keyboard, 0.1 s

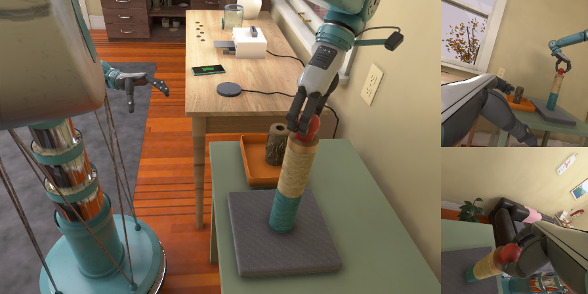R 176 331 472, 0 100 0, -65 0 -76, 37, tips 14 21 124, 22 73 125, 4 72 125. L -202 518 828, 48 36 -80, -86 36 -36, 96, tips 15 12 123, 21 -106 124, 4 -106 125. Base. Camera 674, 3 64 76, 100 -4 0

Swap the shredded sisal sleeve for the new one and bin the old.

R> w1 e12 x15 thumb 1 0 0 index 0 -1 0 middle 0 -1 0
